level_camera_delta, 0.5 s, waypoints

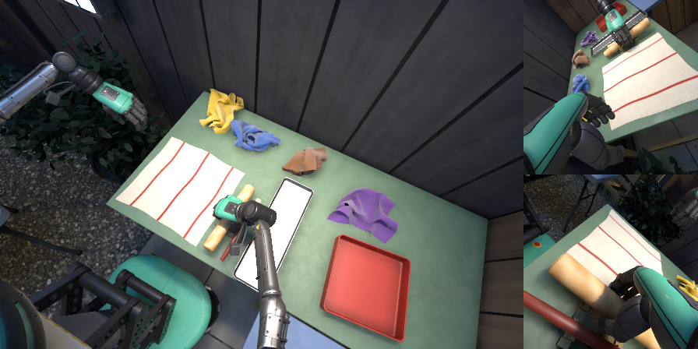R -70 772 201, 0 100 0, -88 0 47, 32, tips 14 23 123, 22 70 125, 4 70 125, -12 70 121, -27 73 109. L -403 660 492, 0 100 -1, -96 0 30, 46, tips 15 -16 124, 21 -77 125, 4 -77 125, -12 -78 122, -27 -80 109. Base. Camera 1560, 5 90 43, 100 -5 0

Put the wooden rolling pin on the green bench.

R500499500500500500519t502491501i499511500m500511500r500508500l500507500 L500500500500500500499t500500500i500500500m500500500r500500500l500500500
